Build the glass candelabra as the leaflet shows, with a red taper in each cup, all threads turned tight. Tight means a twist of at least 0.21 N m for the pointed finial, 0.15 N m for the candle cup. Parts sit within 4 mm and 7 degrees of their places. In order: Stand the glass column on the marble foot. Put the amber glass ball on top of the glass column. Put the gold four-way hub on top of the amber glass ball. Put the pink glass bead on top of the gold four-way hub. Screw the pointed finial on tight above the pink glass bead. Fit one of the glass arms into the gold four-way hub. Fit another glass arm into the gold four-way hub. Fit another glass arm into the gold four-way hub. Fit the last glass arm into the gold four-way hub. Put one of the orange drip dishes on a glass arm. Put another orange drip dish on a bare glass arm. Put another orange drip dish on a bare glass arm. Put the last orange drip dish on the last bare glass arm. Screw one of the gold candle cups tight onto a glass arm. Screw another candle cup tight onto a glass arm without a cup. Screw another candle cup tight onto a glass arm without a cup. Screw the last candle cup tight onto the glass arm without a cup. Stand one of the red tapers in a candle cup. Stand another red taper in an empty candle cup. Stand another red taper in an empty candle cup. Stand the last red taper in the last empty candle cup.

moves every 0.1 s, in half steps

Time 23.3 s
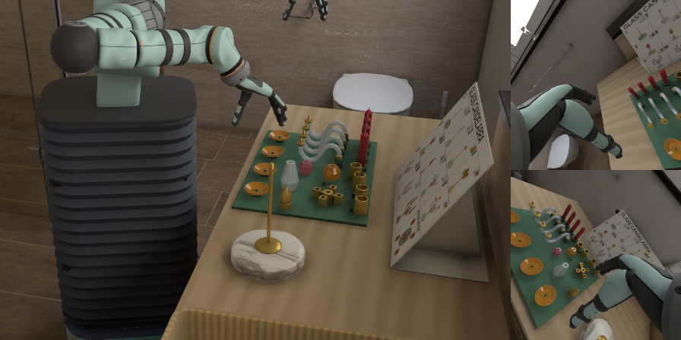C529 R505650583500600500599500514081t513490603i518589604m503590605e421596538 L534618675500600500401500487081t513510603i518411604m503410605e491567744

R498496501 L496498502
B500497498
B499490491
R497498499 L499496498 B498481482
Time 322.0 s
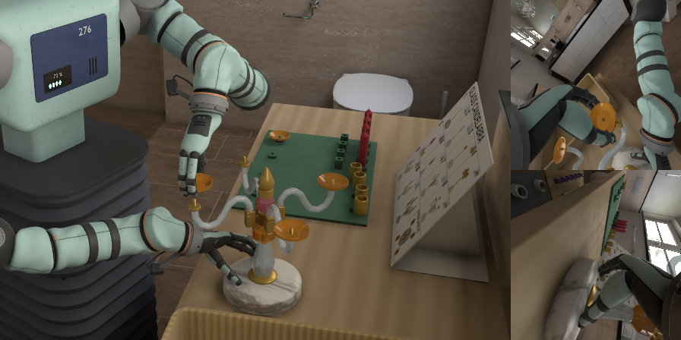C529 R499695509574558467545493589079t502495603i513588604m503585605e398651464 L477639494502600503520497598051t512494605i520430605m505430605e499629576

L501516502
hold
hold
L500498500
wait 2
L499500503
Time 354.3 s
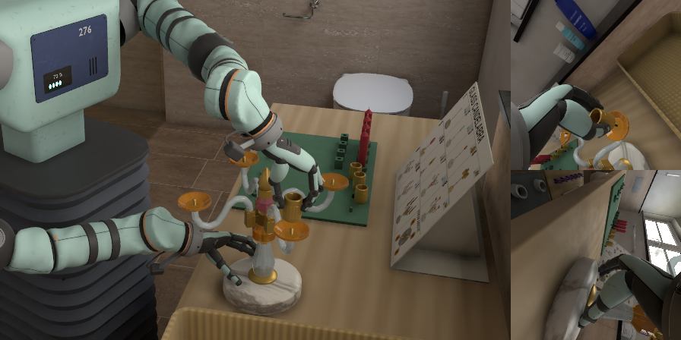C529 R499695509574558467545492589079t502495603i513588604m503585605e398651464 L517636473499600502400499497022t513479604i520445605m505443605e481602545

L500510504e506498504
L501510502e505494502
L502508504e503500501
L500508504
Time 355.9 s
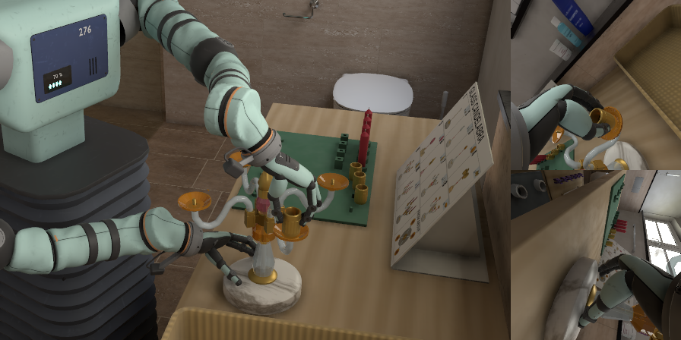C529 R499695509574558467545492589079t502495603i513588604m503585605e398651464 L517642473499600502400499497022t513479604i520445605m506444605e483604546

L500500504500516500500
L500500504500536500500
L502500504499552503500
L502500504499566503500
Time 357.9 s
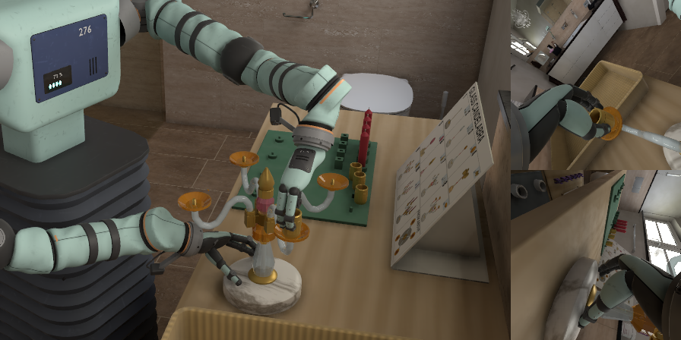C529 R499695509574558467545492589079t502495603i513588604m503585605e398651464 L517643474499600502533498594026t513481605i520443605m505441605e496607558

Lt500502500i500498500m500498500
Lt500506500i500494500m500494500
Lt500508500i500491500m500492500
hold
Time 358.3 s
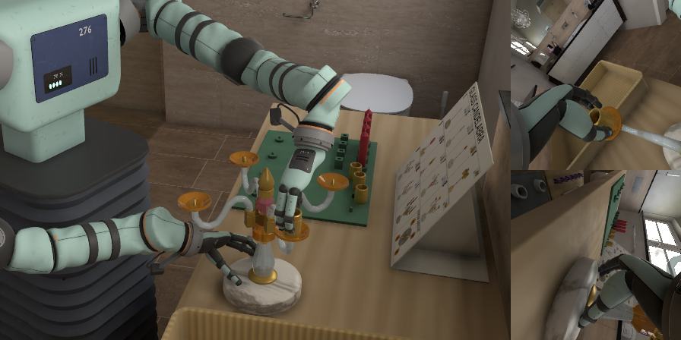C529 R499695509574558467545492589079t502495603i513588604m503585605e398651464 L517643474499600502533498594039t513487605i521435605m505435605e496608558

hold
L498496501t500501500
hold
hold
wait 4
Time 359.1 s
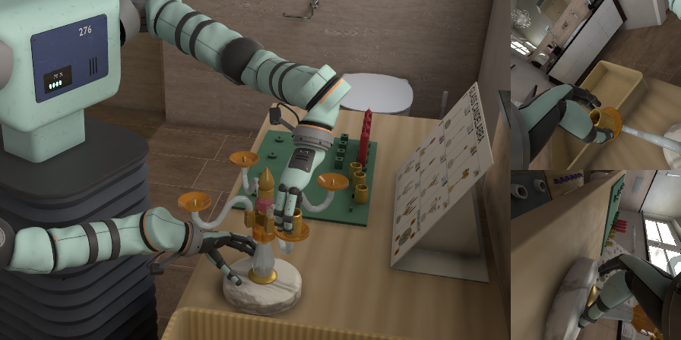C529 R499695509574558467545492589079t502495603i513588604m503585605e398651464 L517642473499600502533498594043t513489605i521433605m505433605e496608558

L501498502500486500500
L503496501503468501500
L505496502502438499500
L503498501501410497500
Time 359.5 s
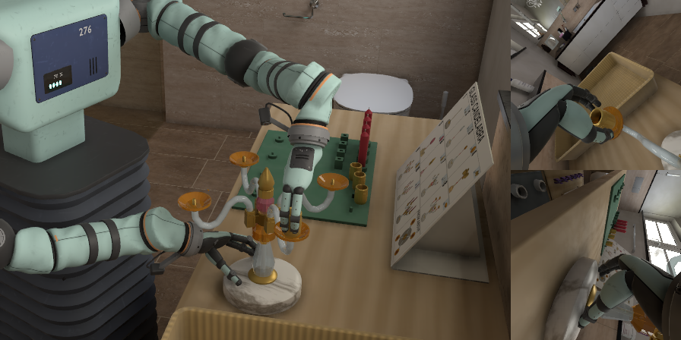C529 R499695509574558467545492589079t502495603i513588604m503585605e398651464 L517642473499600503507497600043t513489605i521433605m505433605e499610563

L499498503501398497500
L498498501501394497500
L499498498499394498500e486482473
L501498497501394497500t500497500i499503500m501503500
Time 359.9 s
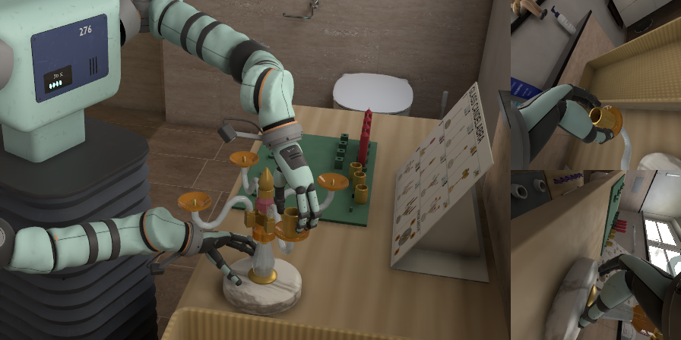C529 R499695509574558467545492589079t502495603i513588604m503585605e398651464 L517642473499600503434497575043t513489605i521433605m505433605e499610563

L502498499501394497500t500494500i499505500m501505500
L500498500503398496500m500505500
L499496503503416496500t500495500i500505500m500505500
L499496503503436496500t500495500i500505500m500505500
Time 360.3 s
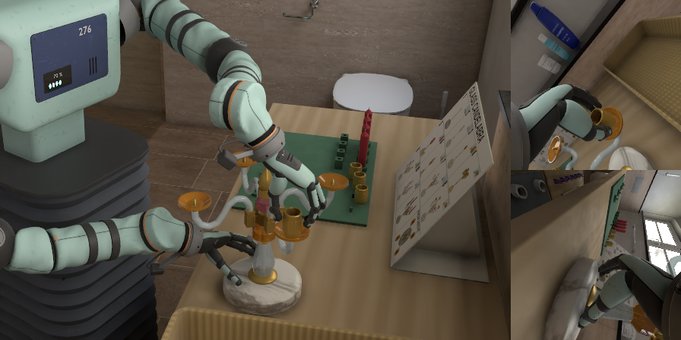C529 R499695509574558468545492589079t502495603i513588604m503585605e398651464 L517642473498600502401498512033t513483605i520438605m505438605e487605550

L499498503502464499500t500495500m500505500
Lt500495500i500504500m500505500
Lt500499500i500504500m500503500
L500498504500502500500t500499500i501500500m500501500
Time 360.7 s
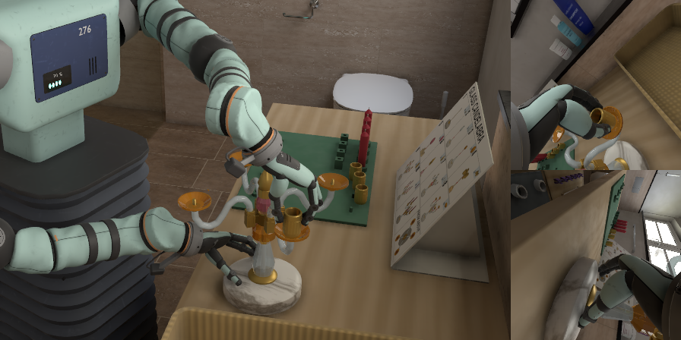C529 R499695509574558467545492589079t502495603i513588604m503585605e398651464 L517642473499600502400499496026t513480605i520442605m506442606e482603545

Lt501491498i500502500m500503499
L501500502500504500500t501484496i499505499m500506498
L501500502500518500500t502480494i499508498m499509497
L501498502500534500500t501482494m499509496
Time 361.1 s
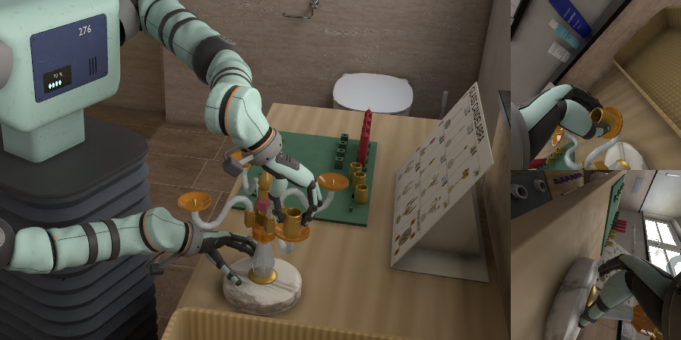C529 R499695509574558467545492589079t502495603i513588604m503585605e398651464 L517642473499600503400499503023t513478605i520443605m505442606e484604547

L501498502499552503500t501482494i499509497m500510496
L501498502499566503500t501482495e553516551
L501498502499570503500
L501498502499572503500
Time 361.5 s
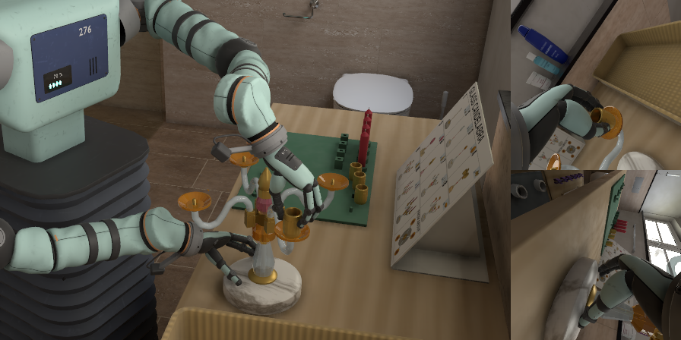C529 R499695509574558467545492589079t502495603i513588604m503585605e398651464 L517642473499600503411498546022t513478604i520444605m505443605e495608557

L501498502499572503500
L501498502499572503500
L501498502499572503500
L501498502497572504500
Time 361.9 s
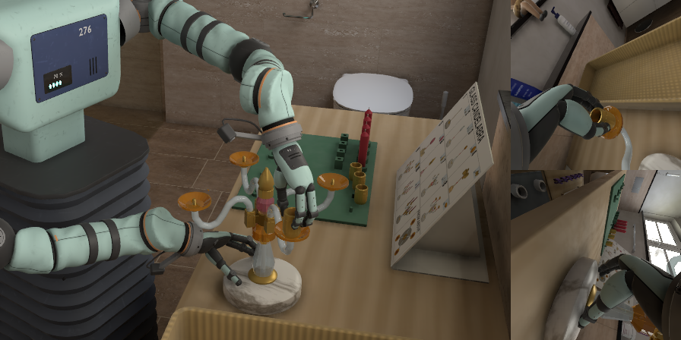C529 R499695509574558467545492589079t502495603i513588604m503585605e398651464 L517642473500600503448497585022t513478605i520444605m506443605e500610565

L500498500498572505500
L501498502499572503500
L501498502499572503500
L500498500499570503500
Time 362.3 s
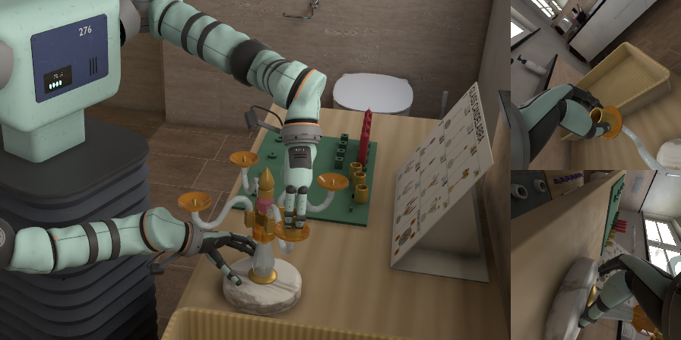C529 R499695509574558467545492589079t502495603i513588604m503585605e398651464 L517642474499600503501497600022t513478605i520444605m506443605e500610564

L498498501498558501500
L498498501498542501500t500486496i499506499m500507498
L501498502500524500500t500495499i500502499m500502499
L501498502500508500500t500501500i500499500m500499500
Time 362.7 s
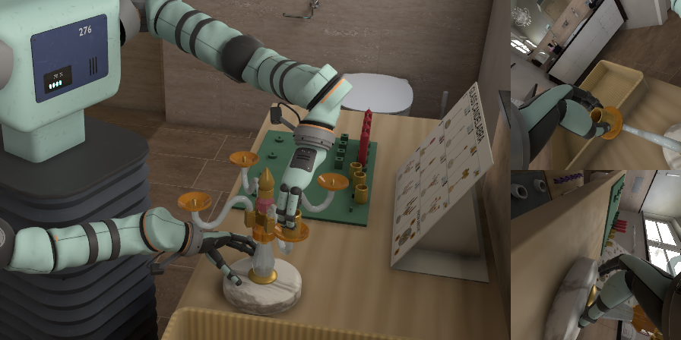C529 R499695509574558467545492589079t502495603i513588604m503585605e398651464 L517642474499600503533498594023t514478605i521443605m506442605e496606558

Li500499500m500499500
Lt500502500i500498500m500498500
Lt500502500i500498500m500498500
Lt500506500i500494500m500494500
Lt499509500i499492500m500492500
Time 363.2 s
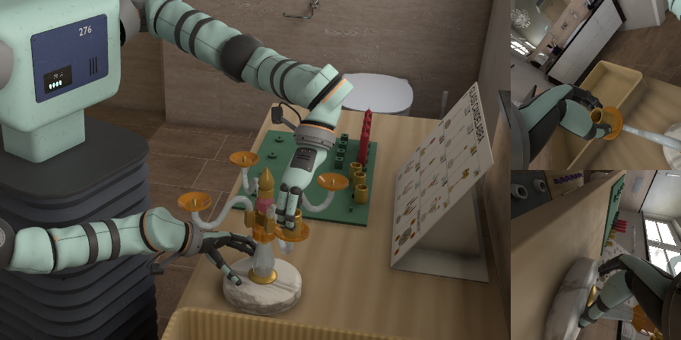C529 R499695509574558467545492589079t502495603i513588604m503585605e398651464 L517642473499600502534498594030t514482605i521439605m506439605e496606558

Lt499507500
hold
hold
hold
hold
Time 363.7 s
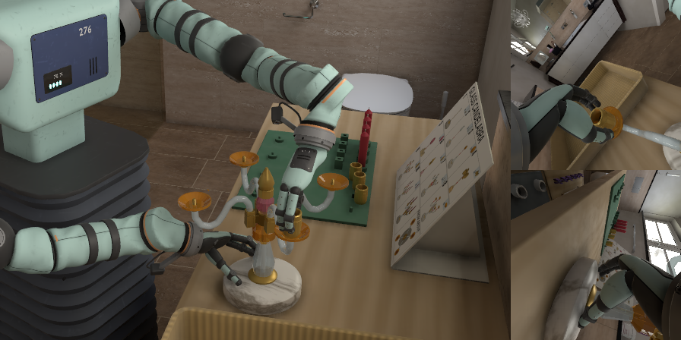C529 R499695509574558467545492589079t502495603i513588604m503585605e398651464 L517642473499600503533498594044t513489605i520433605m506432605e496606558

L501498502500486500500
L501498502502468499500
L499498503502438499500
L499498503501410497500
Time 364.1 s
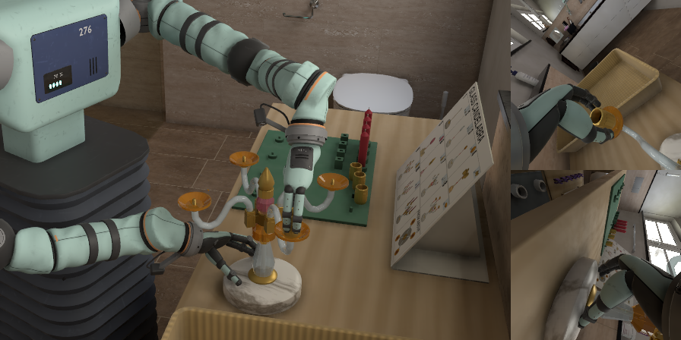C529 R499695509574558467545492589079t502495603i513588604m503585605e398651464 L517642474499600504498496600044t513489605i520433605m506432605e499609563

L498500501501398497500
L497498499499396498500
L499498498499396498500
L502498499501394497500t500496500i500502501m500503500
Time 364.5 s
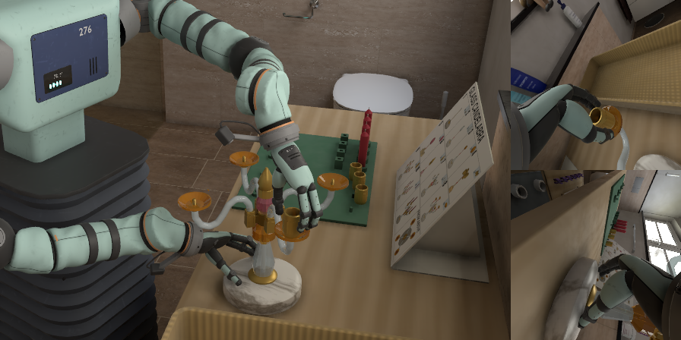C529 R499695509574558468545492589079t502494603i513588604m503585605e398651464 L517642473498600503428497569044t513489605i520433605m506432605e500609564

L502498499503394496500t500494500i500505501m500505500
L500498500503398496500i500505500m500505500
L499498503503414496500t500495500i500506500m500505500
L499498503503436496500t500495500i500506500m500505500
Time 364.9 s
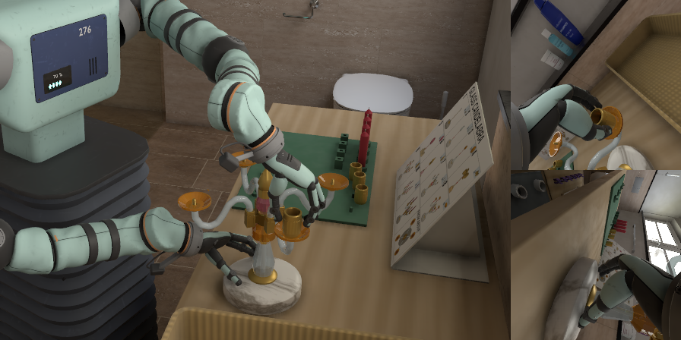C529 R499695509574558468545492589079t502495603i513588604m503585605e398651464 L517642473499600502400499506031t513483605i520439606m506439605e488605550

L499498503502464499500t500495500i500506500m500505500
Lt500495500i500507500m500505500
L499498503500500500500t500499500i500507500m500506500
Lt500495499i500503499m500502499
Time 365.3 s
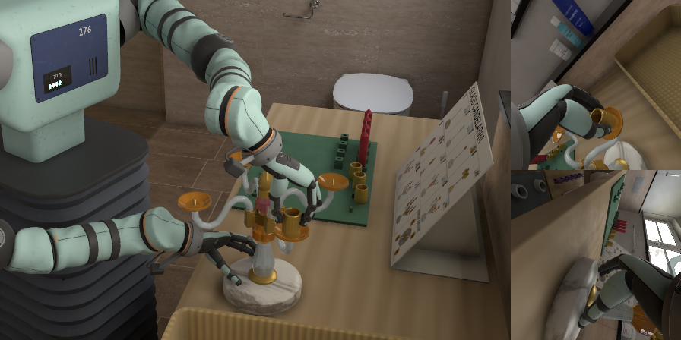C529 R499695509574558467545493589079t502495603i513588604m503585605e398651464 L517642473499600502400499497025t513481605i520445606m506443606e483602546

Lt501487497i499504498m499504498
L499500503500504500500t501480494i499506497m499506497
L499498503500518500500t501480494i499508497m499508497
L500498504501534502500i499510497m500509496e538508530
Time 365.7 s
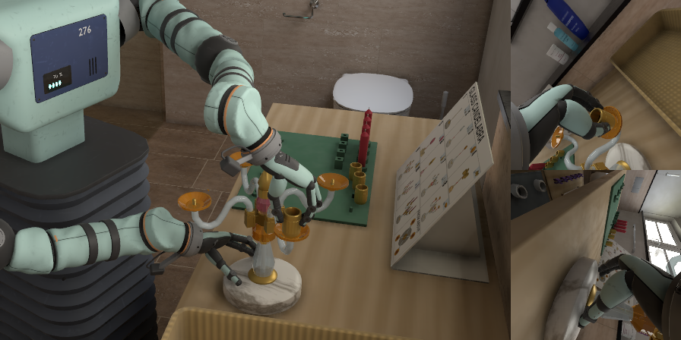C529 R499695509574558467545492589079t502495603i513588604m503585605e398651464 L517642473499600503400499506022t513478604i520444605m505442605e485604547

L502498504499552503500
L502498504499566503500m500509497
L502498504499570503500
L501498502499572503500
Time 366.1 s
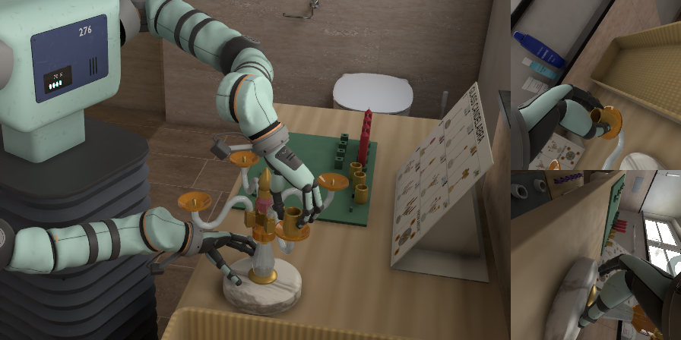C529 R499695509574558467545492589079t502495603i513588604m503585605e398651464 L517642473499600503415498552022t513478605i521445605m505443605e495607558

L501498502499572503500
L501498502499572503500
L501498502500572504500
L501498502498572505500
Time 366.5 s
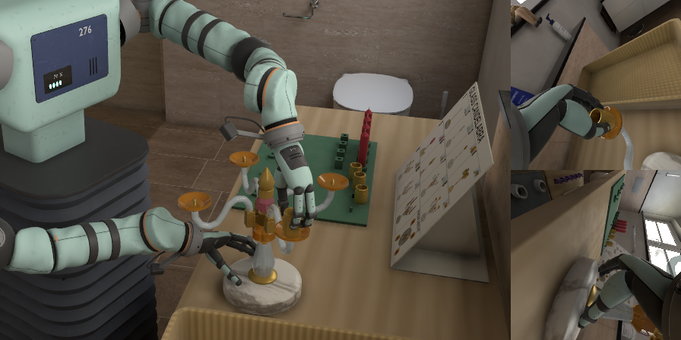C529 R499695509574558467545492589079t502495603i513588604m503585605e398651464 L517642473499600504455496589022t513478605i521445605m505443605e501609565

L501498502497572504500
L501498502497572504500
L501498502499572503500
L501498502499568503500
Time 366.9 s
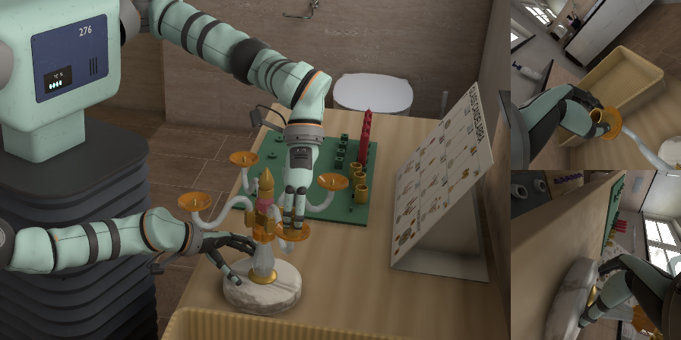C529 R499695509574558467545492589079t502495603i513588604m503585605e398651464 L517642474499600503508497600022t513478605i521445605m505443605e500610564

L498498501499558503500
L498498501498544501500t500486496i498507498m500507498
L501498502500524500500t500495499i499502499m500502499
L501496502500508500500t500501500i500499500m500499500
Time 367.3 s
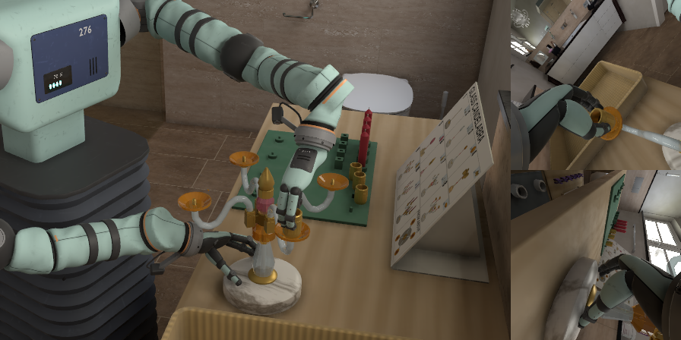C529 R499695509574558467545492589079t502495603i513588604m503585605e398651464 L517642474498600503534498594024t514479605i520444605m505442605e496606558

Lt500501500i501499500
Lt500501500i501498500m500498500
Lt500502500i500498500m500497500
Lt500505500i500494500m500494500
Lt499509500i499491500m500492500
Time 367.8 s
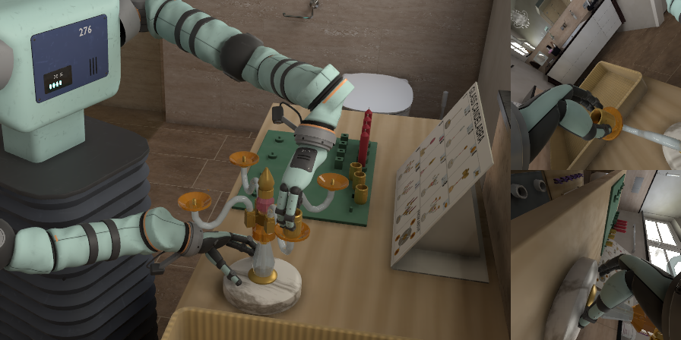C529 R499695509574558467545492589079t502495603i513588604m503585605e398651464 L517642473499600503534498594030t514482605i521440605m505438605e496605558

Lt499507500m500494500
hold
Lt500501500
hold
hold
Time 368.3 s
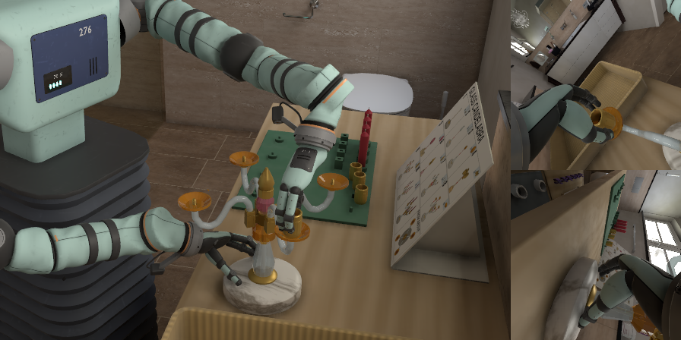C529 R499695509574558467545492589079t502495603i513588604m503585605e398651464 L517642473499600503534498594044t513489605i520433605m505433605e496605558

L501498502500486500500
L501498502500468500500
L502498504502438499500
L501500502501410497500
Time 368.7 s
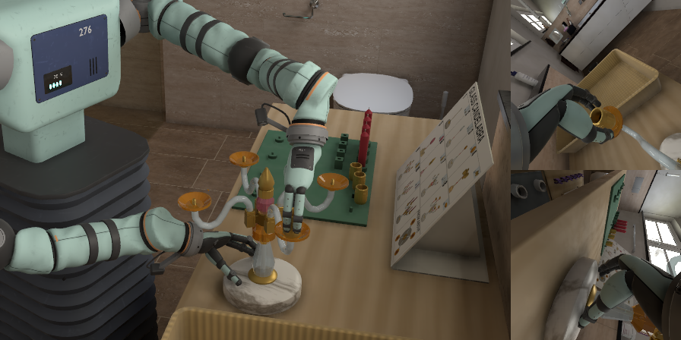C529 R499695509574558467545492589079t502495603i513588604m503585605e398651464 L517642474499600503499497600044t513489605i520433605m505433605e499609563

L498500501501398497500
L498498501501396497500
L499496498501394497500
L501498497501394497500t500497500i500503500m500503500
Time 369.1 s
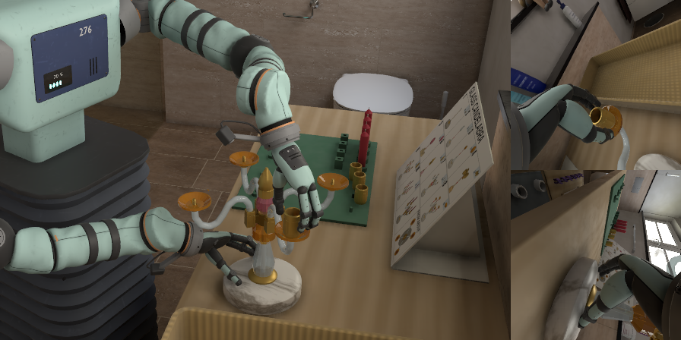C529 R499695509574558468545492589079t502494603i513588604m503585605e398651464 L517642473498600503428497569043t513489605i520433605m505433605e500608564

L502498499501394497500t500494500i500505500m500505500
L501496502501398497500i500505500m500505500e441472429
L499498503503414496500t500495500i500505500m500505500
L499498503504436498500t500495500i500505500m500505500
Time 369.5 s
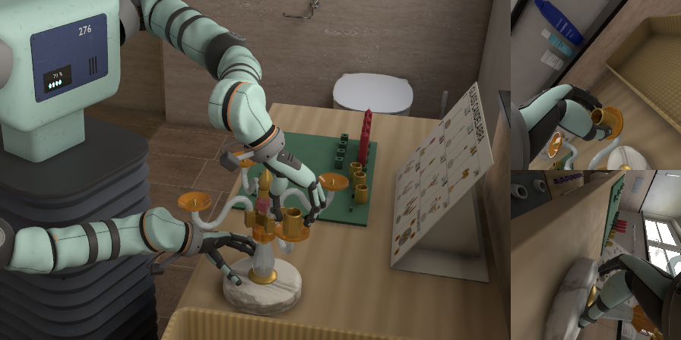C529 R499695509574558468545492589079t502495603i513588604m503585605e398651464 L518642473498600502400498507031t513483605i520439605m505439605e489603550

L499498503502464499500t500495500i500505500m500505500
L499498503t500495500i500505500m500505500
L499498503500500500500i500505500m500505500
Lt500495499i500501500m500502499
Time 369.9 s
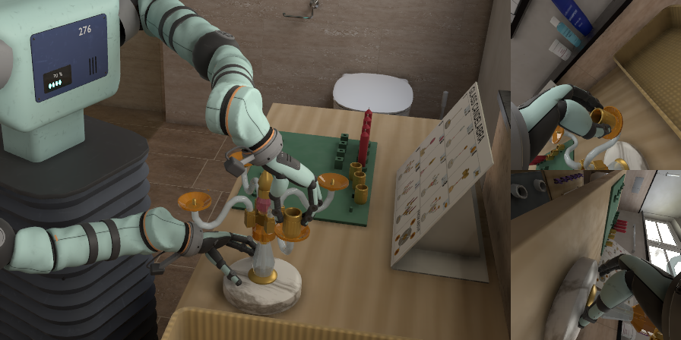C529 R499695509574558467545492589079t502495603i513588604m503585605e398651464 L517642473499600502400499497025t513481605i520443606m505443606e484601546

Lt501488497i499504499m500504498
L502500504500504500500t501481495i499506498m500507497
L502498504500518500500t501481494i499508497
L501498502501534502500t501481494i499510497m500510496
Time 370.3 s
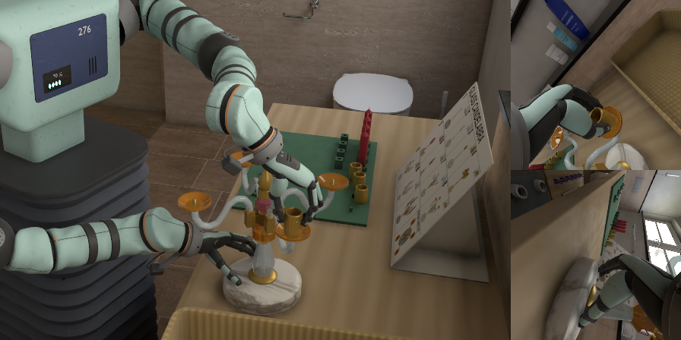C529 R499695509574558468545492589079t502495603i513588604m503585605e398651464 L517642473499600502400499507023t513478605i520443605m505442605e486602548

L501498502499552503500
L499498503499566503500i498509498
L500498504499570503500
L501498502497572504500e541510549
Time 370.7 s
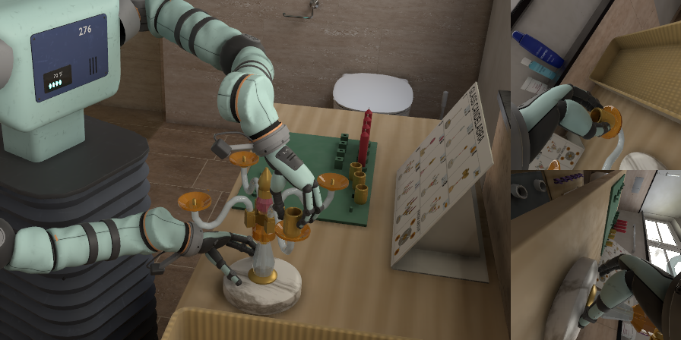C529 R499695509574558467545492589079t502495603i513588604m503585605e398651464 L517642473499600503415497553022t514478605i520443605m505443605e496606558

L501498502497572504500
L501498502499572503500
L501498502499572503500
L501498502497572504500
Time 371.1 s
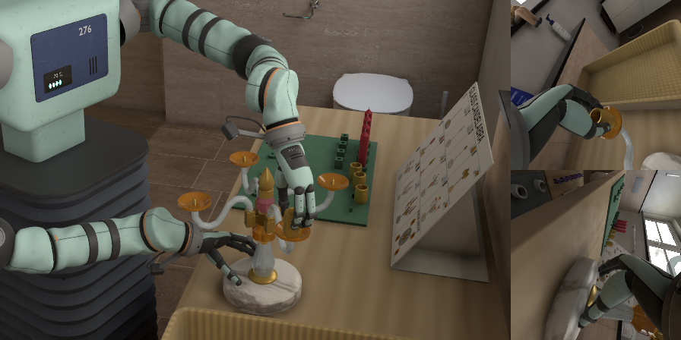C529 R499695509574558468545492589079t502495603i513588604m503585605e398651464 L517642473499600503455497589022t514478605i520444605m505443605e501608565

L501498502497572504500
L501498502497572504500
L501498502497572504500
L500498500498568501500
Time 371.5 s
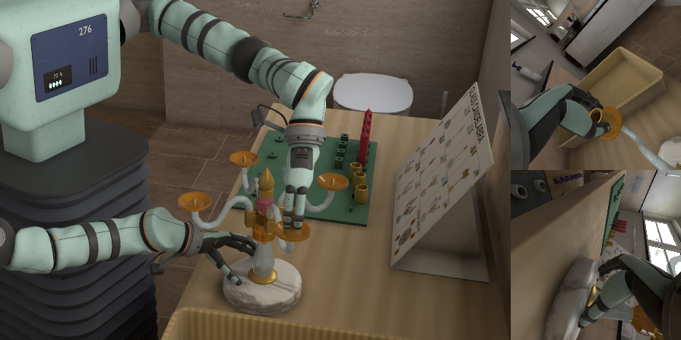C529 R499695509574558467545492589079t502495603i513588604m503585605e398651464 L517642474498600502508498600022t514478605i520444605m505443605e500609565

L500498500498556501500
L500496500498544501500t500486496i499507498m500507498
L500496500500524500500t500495499i500502499m500502499
L498498501502508499500t499500500i500499500m500499500
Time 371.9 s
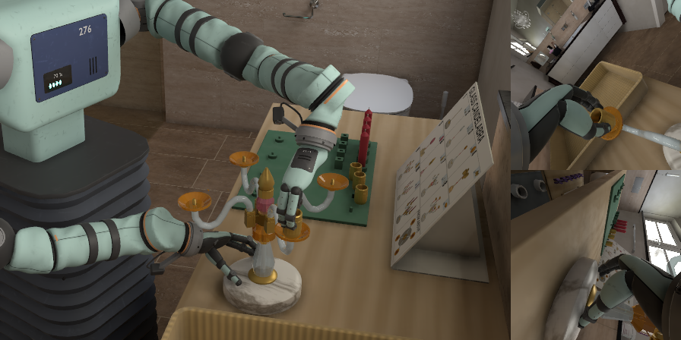C529 R499695509574558468545492589079t502495603i513588604m503585605e398651464 L517642473498600502534499594024t514480605i520443605m506443605e496605558

Lt500501500i500498500m500498500
Lt500501500i500498500m500498500
L501498502t500502500i500498500m500498500
Lt500505500i500495500m500495500
Lt499509499i500492500m500492500
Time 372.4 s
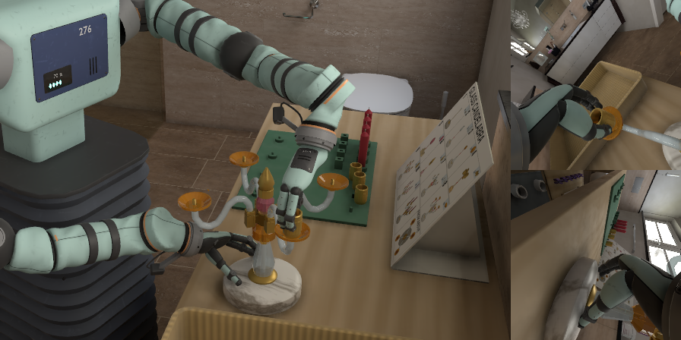C529 R499695509574558468545492589079t502495603i513588604m503585605e398651464 L517642473498600503535498594033t514484605i520438605m506438605e496605557

Lt499507500
hold
Lt500501500m500499500
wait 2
L501498502498486501500
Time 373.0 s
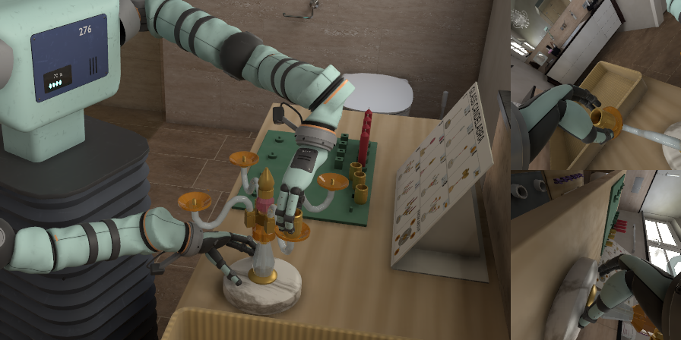C529 R499695509574558468545492589079t502495603i513588604m503585605e398651464 L517642473498600503535498594043t513489604i520433605m506433605e496605557

L501498502498468501500
L502498504500438500500
L501498502502410499500
L498498501502398499500
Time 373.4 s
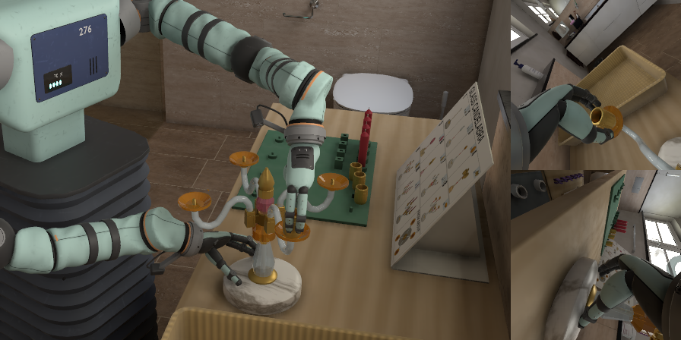C529 R499695509574558467545492589079t502494603i513588604m503585605e398651464 L517642474498600502490497599043t513489604i520433605m506433605e501609566

L498498501502396499500
L500498500502394499500
L500498500502394499500t500497500i500503500m500503500
L499498498504394498500t500495500i500505500m500505500
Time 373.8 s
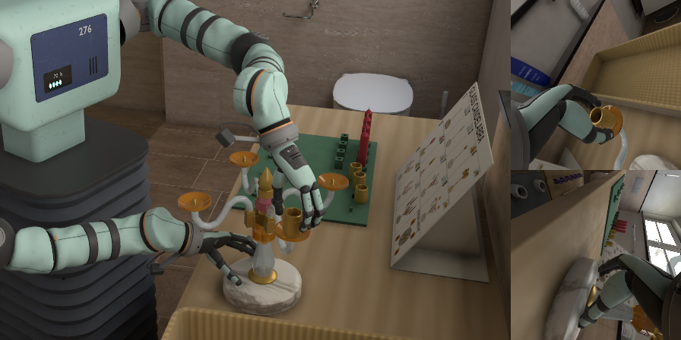C529 R499695509574558468545492589079t502494603i513588604m503585605e398651464 L517642474497600502422497562043t513488604i520433605m506433605e499606562

L500496500503398496500t500495500m500505500
L500496500503414496500t500495500i500505500m500505500
L499498503504436498500t500496500i500505500m500505500
L499498503504464498500t500496500i500505500m500505500
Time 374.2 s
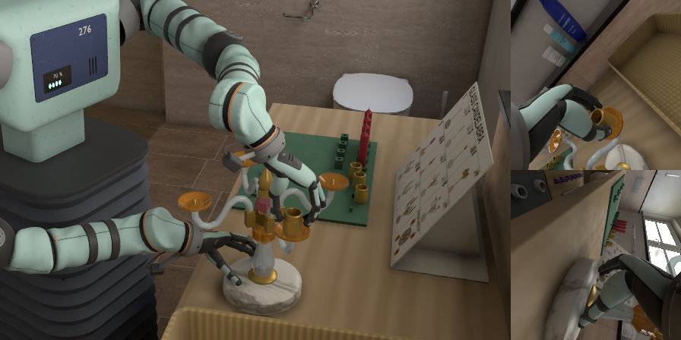C529 R499695509574558468545492589079t502495603i513588604m503585605e398651464 L518642473498600501400498503030t513483604i520440605m506440605e486602548

L499498503t500496500i500505500m500505500
Lt500496500i500505500m500505500
Lt500501500i500505500m500499500
L499500503498502501500t500496499i499501499m500502499
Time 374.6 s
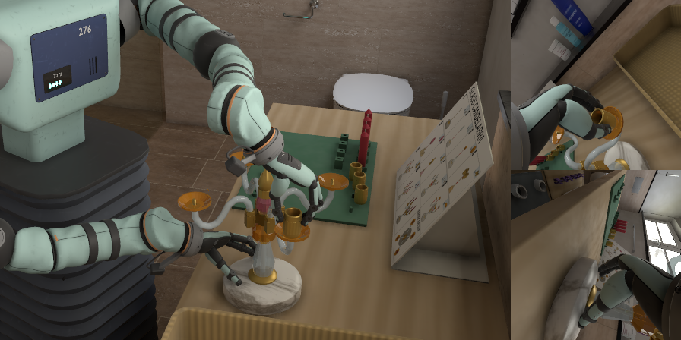C529 R499695509574558467545492589079t502495603i513588604m503585605e398651464 L518642473498600502400498497025t513481605i521444606m506443606e484601546

L499500503498506501500t500488497i499503499m500505498
L500500504501518502500t501486497i499504499m500506498e522500516
L499498503501534502500i499505499
L501498502498552501500t500487497i499507498m499507498
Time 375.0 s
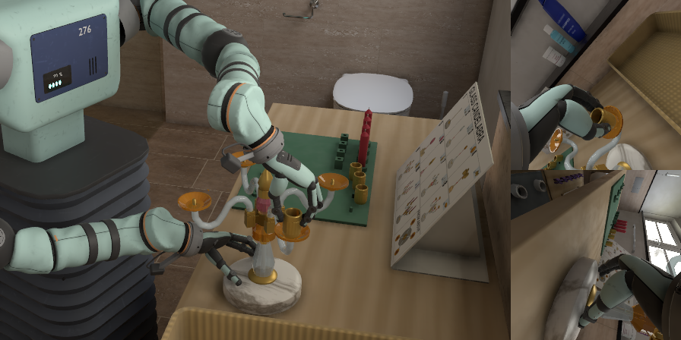C529 R499695509574558468545492589079t502495603i513588604m503585605e398651464 L517642473498600502401498512023t514479604i520444605m506443605e489602550

L502498504498564501500t500486497i499508498m499508498
L502498504499570503500t500484496i499509498m500509497
L501498502497572504500t500483495
L501498502497572504500
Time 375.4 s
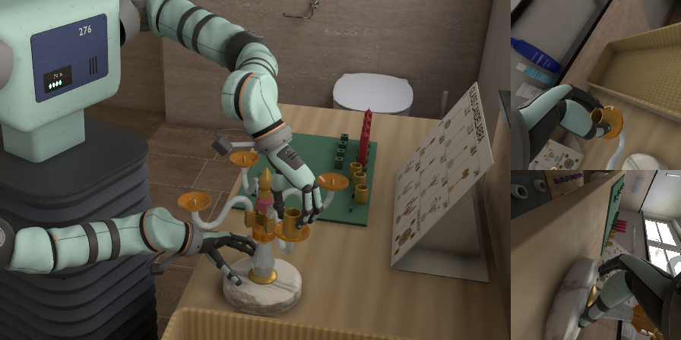C529 R499695509574558468545492589079t502495603i513588604m503585605e398651464 L517642473498600502419497559022t514479604i521444605m506444605e498605561

L501498502499572503500
L501498502499572503500
L501498502496572502500
L501498502496572502500
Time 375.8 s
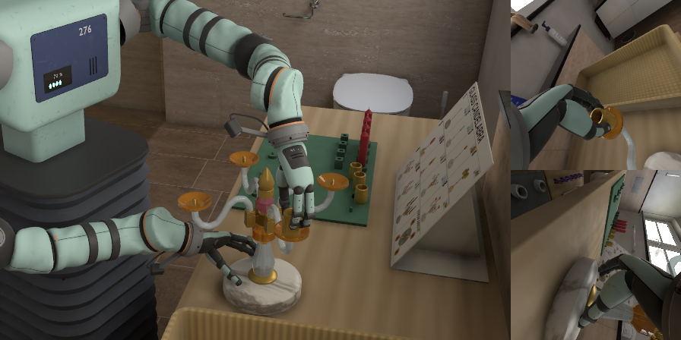C529 R499695509574558468545492589079t502495603i513588604m503585605e398651464 L517642473498600502462497592022t514479604i521444606m506444605e502608567

L502498504497572504500
L501500502497572504500
L501500502498568501500
L499498503498558501500
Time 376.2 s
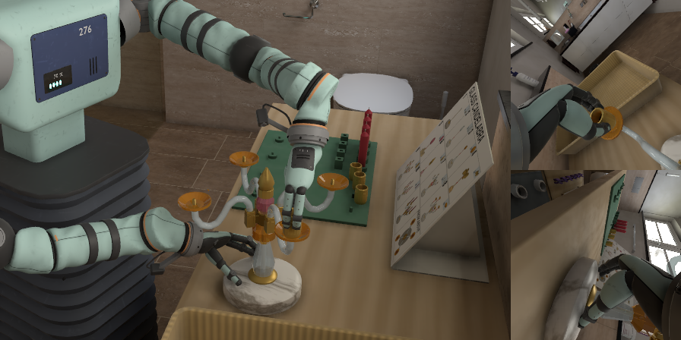C529 R499695509574558468545492589079t502495603i513588604m503585605e398651464 L517642473498600502515499599022t514479604i521444606m506443605e499608563

L499498503498544501500t500488497i498507498m499507498
L499498503500524500500t500496499i499502499m500502499
Lt500501500i500499500m500499500
Lt500501500i501499500
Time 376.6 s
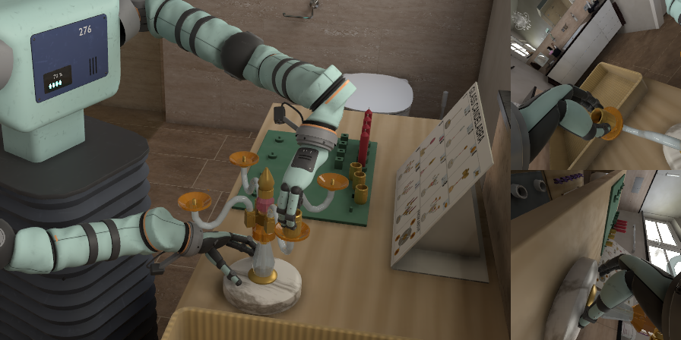C529 R499695509574558468545492589079t502495603i513588604m503585605e398651464 L517642474497600502535499594025t514480604i521443606m505442606e496605558

Lt500502500i500498500m500498500
Lt500502500i500498500m500498500
Lt500505500i500493500m500494500
Lt500508500i500491500m500491500
Lt499506500m500493500
